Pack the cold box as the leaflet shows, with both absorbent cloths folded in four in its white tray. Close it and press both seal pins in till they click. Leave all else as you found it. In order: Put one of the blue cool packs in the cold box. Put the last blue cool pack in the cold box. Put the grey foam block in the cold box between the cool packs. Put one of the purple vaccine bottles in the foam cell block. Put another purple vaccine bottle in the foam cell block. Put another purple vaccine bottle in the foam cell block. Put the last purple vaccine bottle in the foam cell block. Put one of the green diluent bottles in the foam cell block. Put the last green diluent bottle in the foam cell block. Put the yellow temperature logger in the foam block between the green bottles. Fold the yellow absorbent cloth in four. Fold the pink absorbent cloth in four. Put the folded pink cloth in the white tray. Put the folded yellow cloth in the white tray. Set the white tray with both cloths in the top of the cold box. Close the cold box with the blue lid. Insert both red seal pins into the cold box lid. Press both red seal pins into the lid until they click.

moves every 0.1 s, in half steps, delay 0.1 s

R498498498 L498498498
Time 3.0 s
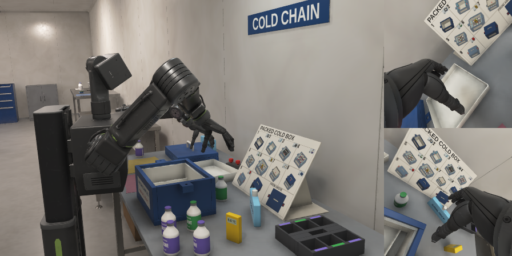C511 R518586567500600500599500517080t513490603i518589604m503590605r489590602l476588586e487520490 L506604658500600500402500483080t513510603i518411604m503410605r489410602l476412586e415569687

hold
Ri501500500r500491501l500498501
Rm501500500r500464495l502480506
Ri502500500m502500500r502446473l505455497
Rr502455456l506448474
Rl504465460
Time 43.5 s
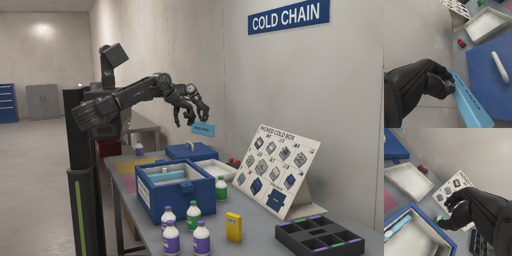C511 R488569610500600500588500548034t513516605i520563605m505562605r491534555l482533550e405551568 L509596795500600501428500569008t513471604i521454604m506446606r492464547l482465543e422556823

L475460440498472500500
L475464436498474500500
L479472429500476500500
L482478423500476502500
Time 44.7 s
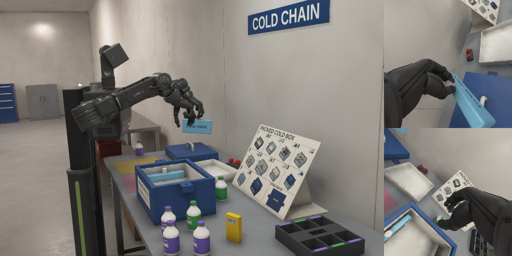C511 R488569610500600500588500548034t513516605i520563605m505562605r491534555l482533550e405551568 L501585758500600500406500533008t514471604i521454604m506446605r492464547l482465543e427551821

L481484417498478500500e564472465
L481484415500478500500e569464458
L483484415500478500500e571452448
L483486415500476500500e568438442
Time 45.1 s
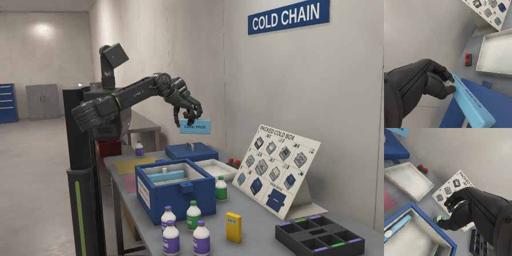C511 R488569610500600500588500548034t513516605i520563605m505562605r491534555l482533550e405551568 L499583744500600500402500521008t514471604i521454604m506447605r492464547l482465543e437547816

L483486417500476500500t503470484i496510496e564426433
L483486419500478500500e557420425
L484486432500482500500e542422430
L488488447500486500500i498512495e530436440
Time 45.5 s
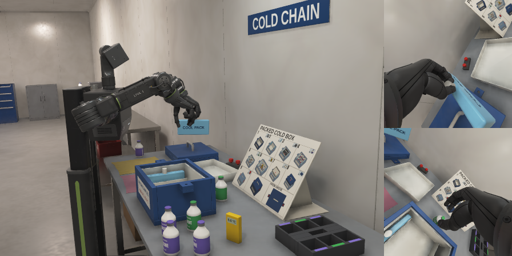C511 R488569610500600500588500548034t513516605i520563605m505562605r491534555l482533550e405551568 L496581730500600500400500508009t514471604i519452605m505447605r492464547l482465543e448536806

L491492470e513454462
Le506476479
hold
hold
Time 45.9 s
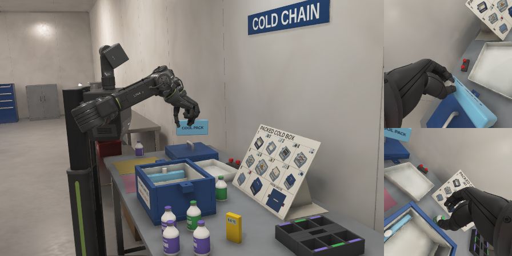C511 R488569610500600500588500548034t513516605i520563605m505562605r491534555l482533550e405551568 L495581724500600500400500503008t515471604i521453604m506447605r492464547l482465543e452527798

hold
hold
hold
hold
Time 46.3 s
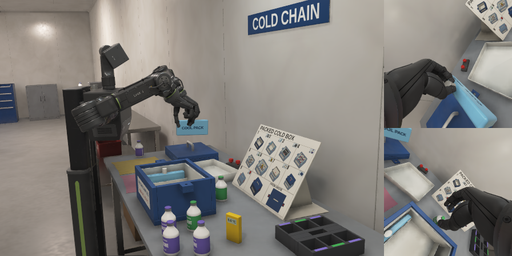C511 R488569610500600500588500548034t513516605i520563605m505562605r491534555l482533550e405551568 L495580724500600500400500503008t515471604i521453604m506447605r492464547l482465543e452526798

L497496504t501470484i496511495
L497496504500498500500
hold
hold
L498498502
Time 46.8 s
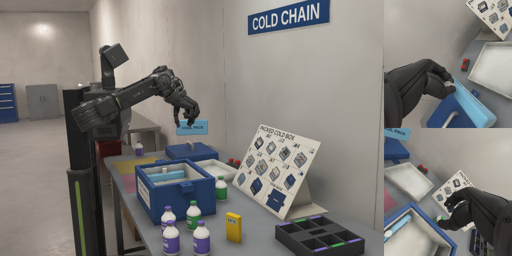C511 R488569610500600500588500548034t513516605i520563605m505562605r491534555l482533550e405551568 L495580724500600500400500502008t514471604i519453605m506447605r492464547l482465543e452526798

hold
hold
B500499501
B499494502
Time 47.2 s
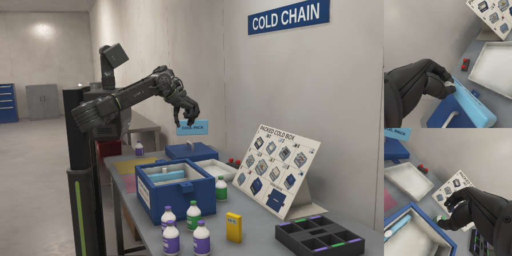C511 R488569610500600500588500548034t513516605i520563605m505562605r491534555l482533550e405551568 L495581724500600500400500502008t514471604i519453605m506447605r492464547l482465543e452527798

B498488504
Lt501470484m498523486 B496481507
B495474509
B495468512
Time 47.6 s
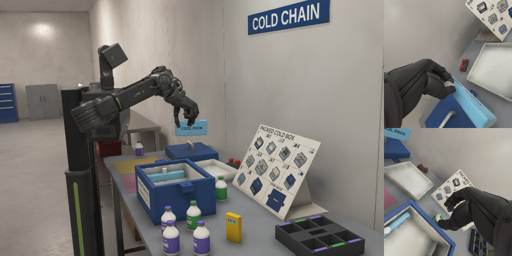C511 R488569606500600499587500549034t513516605i520563605m505562605r491534555l482533550e406551563 L494581721500600500400500500008t514471604i519453604m505447605r492464547l482465543e450527795

B494463514
Lt501470484i499510495 B493457516
B492452517
B491448519
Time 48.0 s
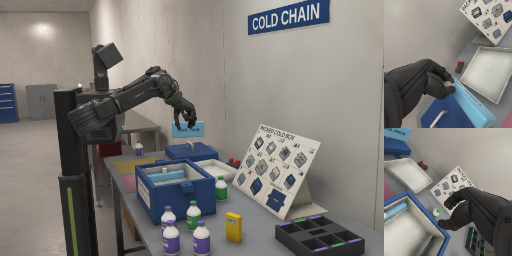C511 R489569594500600500585500553034t513516605i520563605m505562605r491534555l482533550e408551549 L490581709500600500400500496008t513471604i520453604m505447605r492464547l482465543e443527781

Li498508497 B490444521
B490440522
B490437523
B490435524
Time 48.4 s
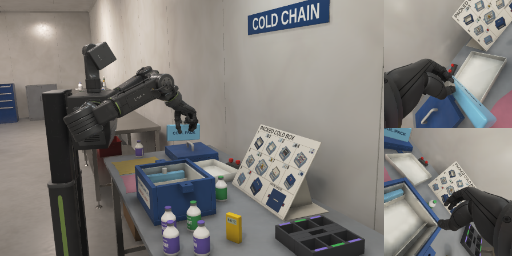C511 R491569574501600500581500559034t513516605i520563605m505562605r491534555l482533550e415551521 L483580688500600500401500489008t513471604i520453604m505447605r492464547l482465543e431527755

B489433524
B489432524
B489432525
B489433525
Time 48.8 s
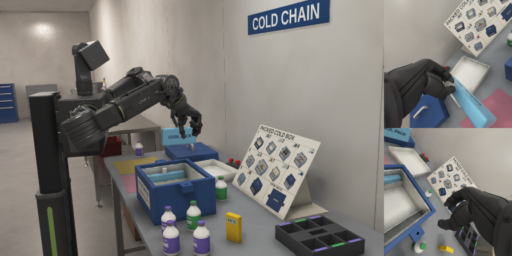C511 R495569555501600500577500564034t513516605i520563605m505562605r491534555l482533550e421551501 L479580669500600500402500482008t513471604i520453604m505447605r492464547l482465543e424527736

B489434524
B490435524
Lt500470484m498524485 B490437523
B490440522
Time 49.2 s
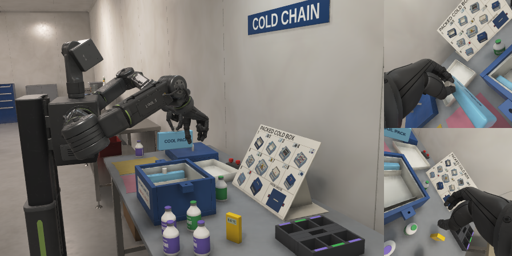C511 R500569536501600500572500569034t513516605i520563605m505562605r491534555l482533550e430551476 L476580648500600500403500475008t513471604i520453604m505447605r492464547l482465543e416527711

B491444520
B491448519
B492453518
B493458516
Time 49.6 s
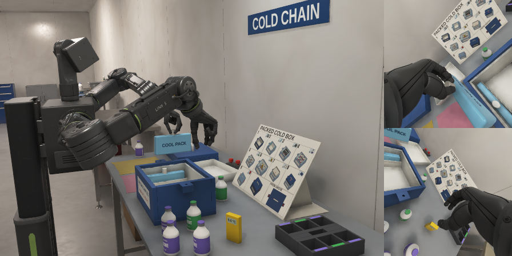C511 R505569519500600500568500574034t513516605i520563605m505562605r491534555l482533550e439551455 L475580630500600500405500470008t513471604i520453604m506447605r492464547l482465543e411527688

B494463513
B494468511
B496475509
B497481507
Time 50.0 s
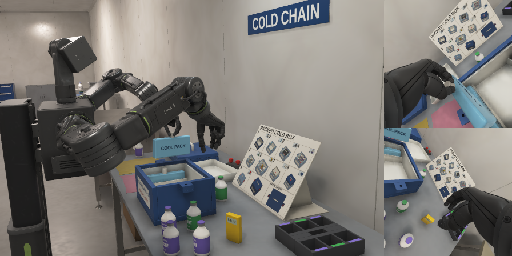C511 R509569509500600500565500576034t513516605i520563605m505562605r491534555l482533550e447551441 L475581618500600500406500466008t513471604i520453604m506447605r492464547l482465543e408527673

B498488505
B499494502
hold
hold
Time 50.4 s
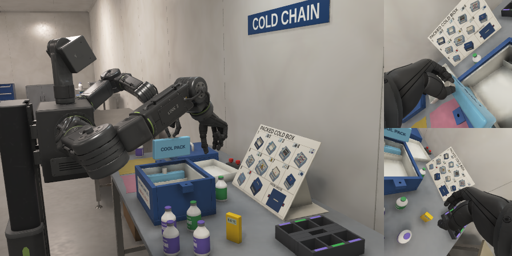C511 R511569506500600500564500577034t513516605i520563605m505562605r491534555l482533550e449551436 L475580615500600500406500465008t513471604i520453604m506447605r492464547l482465543e407527668

hold
hold
L498498487500502500500
L501498476e515482483
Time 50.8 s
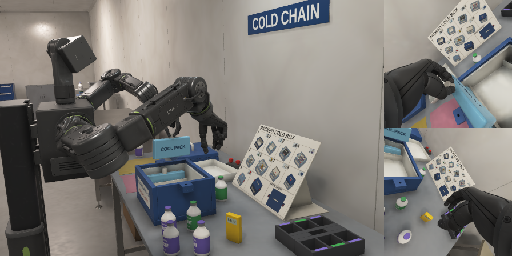C511 R511569506501600500564500577034t513516605i520563605m505562605r491534555l482533550e449551436 L475581615500600500406500465008t513471604i520453604m506447605r492464547l482465543e408526668

L503500460500506498500e526466468
L508500447502508498500e535454456
L508500436502510498500t499470484i498507497m498524484e539448446
L509500432502510498500e540448438
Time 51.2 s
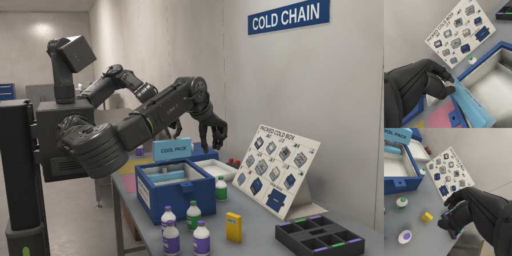C511 R511569506501600500564500577034t513516605i520563605m505562605r491534555l482533550e449551436 L476581608500600501405500468008t513471604i520453604m506447605r492464547l482465543e411522664

L509498430500508498500e539450436
L509500432500508498500e540462438
L509500432501508496500e541474443
L509500432503510496500t503470485i499506498
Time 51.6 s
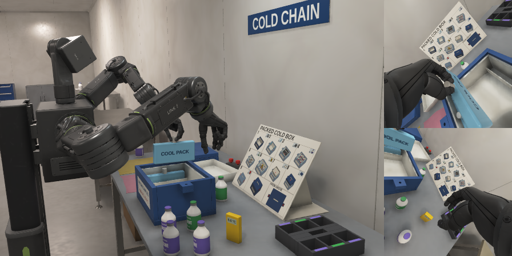C511 R511569506501600500564500577034t513516605i520563605m505562605r491534555l482533550e449551436 L478581597501600502404501473008t510471603i519454604m505446605r492464547l482465543e418514653

L509500432503510496500
L509500432502510498500
L509500432500510498500
L507500432500510498500
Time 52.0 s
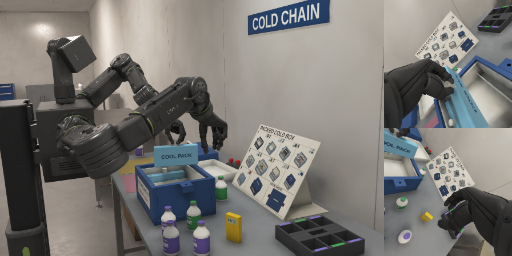C511 R511569506501600500564500577034t513516605i520563605m505562605r491534555l482533550e449551436 L480582585502600503402503478008t509471603i519455604m505446605r492464547l482465543e425512644

L509500432500510498500t506470485m498526484e535496445
L509500432500510498500e531496443
L509500432501510496500
L508500434501510496500
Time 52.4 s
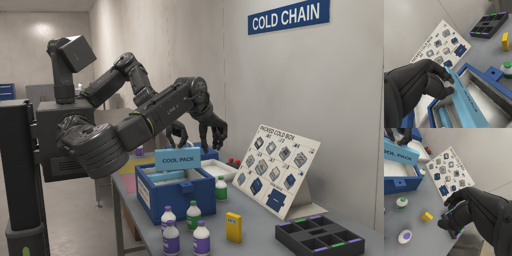C511 R511569506501600500564500577034t513516605i520563605m505562605r491534555l482533550e449551436 L483582574503600504401504484008t510471604i519455604m505446605r492464547l482465543e431511635

L507504442
L505506452500506498500
L502508470t506469484i499504498m498526483
L499508486
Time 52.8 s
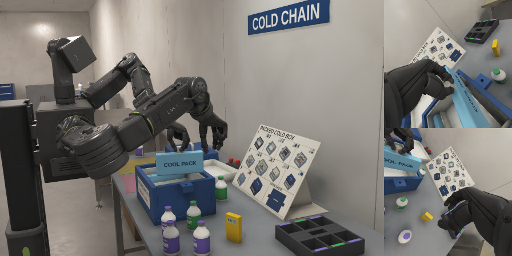C511 R511569506501600500564500577034t513516605i520563605m505562605r491534555l482533550e449551436 L484584564505600504401505488008t510471604i519455604m505446605r492464547l482465543e435512627

L497506495
hold
hold
hold
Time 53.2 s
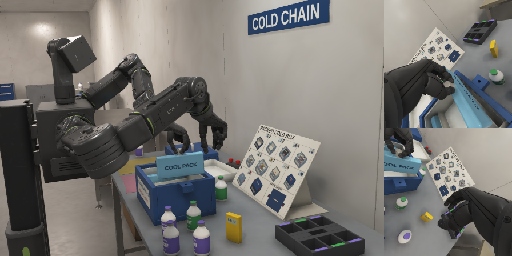C511 R511569506501600500564500577034t513516605i520563605m505562605r491534555l482533550e449551436 L484585563505600504401505488009t511471604i520454604m505446605r492464547l482465543e437513625

L498496502
hold
L497498504
L497500504500498500500
L497504504500496500500
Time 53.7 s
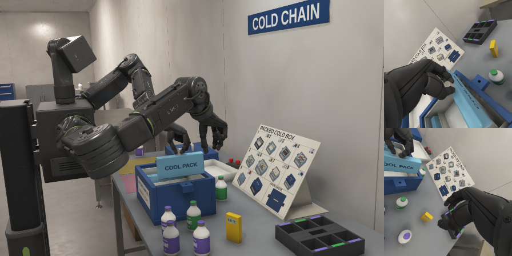C511 R511569506501600500564500577034t513516605i520563605m505562605r491534555l482533550e449551436 L485585563505600504401505488009t512471604i520454604m505446605r492464547l482465543e437513625

L498508502500494500500
L498512502498492500500
L498512502498490502500
L497512504498490502500
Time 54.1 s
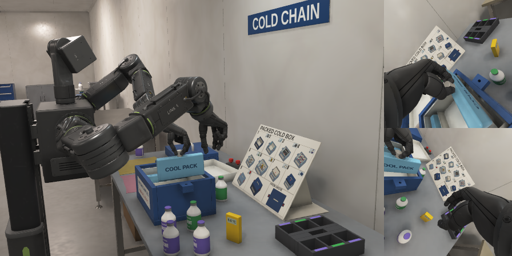C511 R511569506501600500564500577034t513516605i520563605m505562605r491534555l482533550e449551436 L485587563505600504401505486009t512471604i520454604m505446605r492464547l482465543e438513625

L497512504498490502500
L497512504498490500500t505469484m499525484
L497510504498492500500
Le504500491
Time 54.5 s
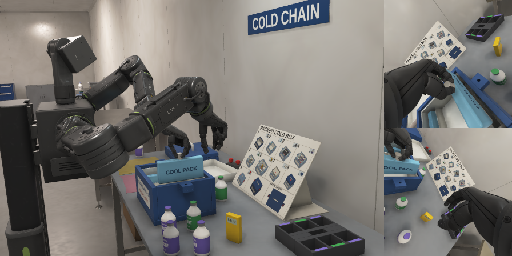C511 R511569506501600500564500577034t513516605i520563605m505562605r491534555l482533550e449551436 L485589563503600503402504480009t512471604i520454604m505446605r492464547l482465543e439515624

L498502502
L498498502500498500500
Li499507498
hold
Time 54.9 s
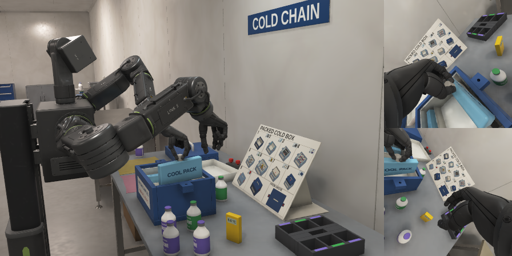C511 R511569506501600500564500577034t513516605i520563605m505562605r491534555l482533550e449551436 L485590564503600502403504478008t514471604i520453604m504447604r492464547l482465543e439515623

hold
L495496505500502500500t500472486i498505498m500521487
L492498509t500474487i498504498
L489498514500504500500t499475488i499504499
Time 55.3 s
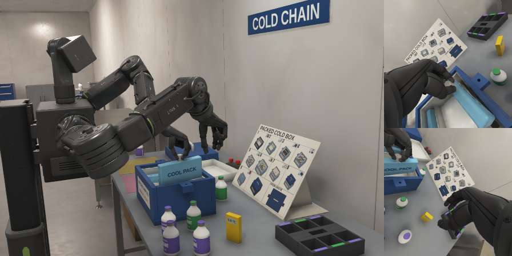C511 R511569506500600500564500577034t513516605i520563605m505562605r491534555l482533550e449551436 L485590564503600503403504477008t515471604i520453605m504447604r492464547l482465543e439515623

L488498520500506500500t499476489m500521488
L488498522500508500500m500520488
L488502520t498477490
L491510515500504500500i498503498
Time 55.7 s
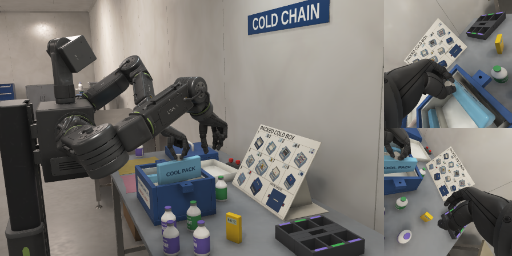C511 R511569506500600500564500577034t513516605i520563605m505562605r491534555l482533550e449551436 L484590566503600502402504480009t514471604i521453605m504447604r492464547l482465543e438515627

L494518509
L497524506i499503499
L496528501
L496528501
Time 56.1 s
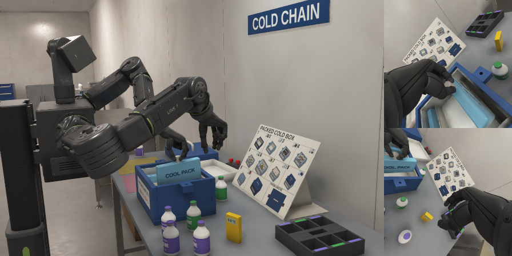C511 R511569506501600500564500577034t513516605i520563605m505562605r491534555l482533550e449551436 L483593568503600502402504482009t514472604i520453604m504447604r492464547l482465543e438516628

L496528501e510512492
L498528502e510512492
L498526502
L498522502t498477490m500520489
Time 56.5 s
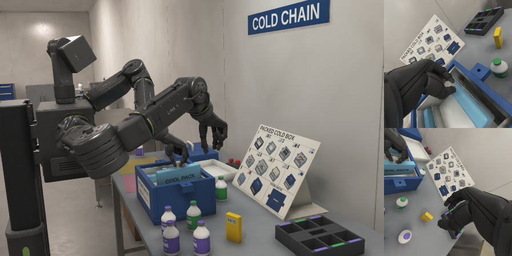C511 R511569506501600500564500577034t513516605i520563605m505562605r491534555l482533550e449551436 L483599568503600502402503482009t514472604i520453605m504447604r492464547l482465543e440518627

L496516501
L496508501
hold
hold
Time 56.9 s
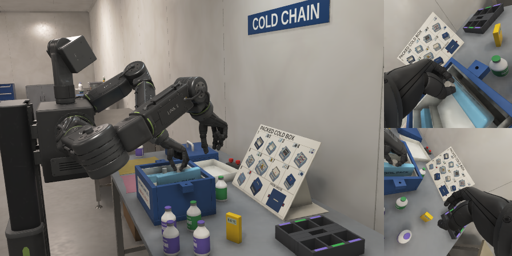C511 R511569506501600500564500577034t513516605i520563605m505562605r491534555l482533550e449551436 L483602568503600502402504482009t513472604i520453605m504447604r492464547l482465543e442520627

hold
L498498500
L498498498500498500500
L501498496500494500500
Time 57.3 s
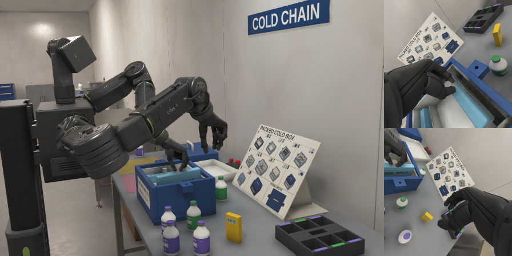C511 R511569506501600500564500577034t513516605i520563605m505562605r491534555l482533550e449551436 L483602568503600502402504482009t513472604i520453605m504447604r492464547l482465543e442521626

L501498492498492502500
L502498490498490502500t497477490
L502498490498490502500
L501498492500490500500
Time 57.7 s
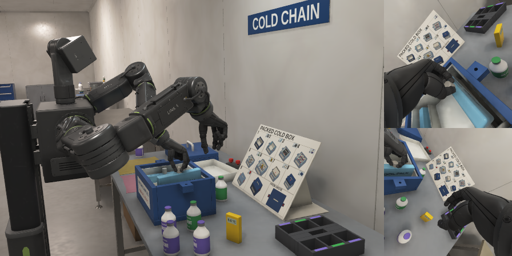C511 R511569506501600500564500577034t513516605i520563605m505562605r491534555l482533550e449551436 L483603567502600502402503478009t513472604i520453605m504447604r492464547l482465543e443521625

L503498493500490500500
L504498491498490502500
L502498490498490502500
L502498490498490502500
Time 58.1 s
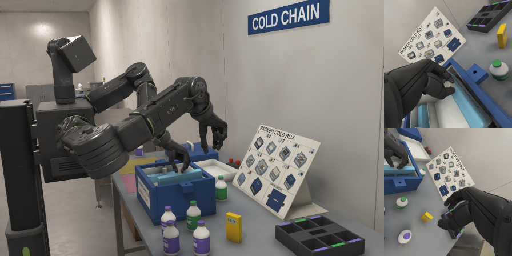C511 R511569506501600500564500577034t513516605i520563605m505562605r491534555l482533550e449551436 L484603565501600501404502472009t511472604i520454605m504447605r492464547l482465543e444522622

L501498492500490502500
L501498492500492500500
L501498494500494500500
L498498498498496500500
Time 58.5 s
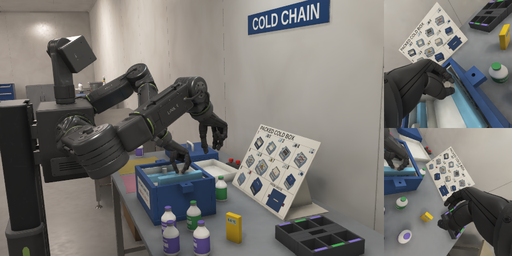C511 R511569506501600500564500577034t513516605i520563605m505562605r491534555l482533550e449551436 L485603564500600501406500467009t510472604i520454605m504447605r492464547l482465543e445523620

Lt502476489i499501499
L498496502
hold
hold
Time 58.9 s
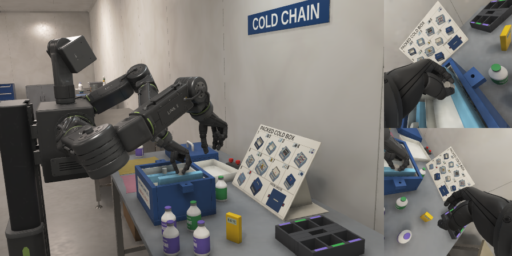C511 R511569506501600500564500577034t513516605i520563605m505562605r491534555l482533550e449551436 L485603563500600500406500465009t510472604i519454604m504447605r492464547l482465543e445523620

hold
L496498499500502500500
L496502497502506500500
L496504497502510500500t503476490
L498504498500510500500
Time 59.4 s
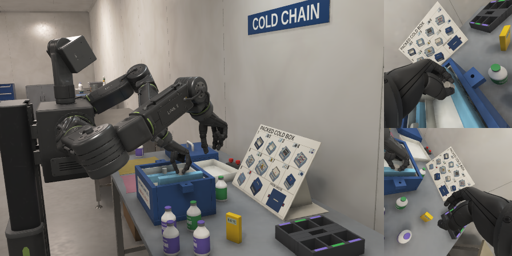C511 R511569506501600500564500577034t513516605i520563605m505562605r491534555l482533550e449551436 L485603563500600500406500467009t510472604i519454604m504447605r492464547l482465543e445523620

L498500498500508500500
hold
hold
Lt504476489
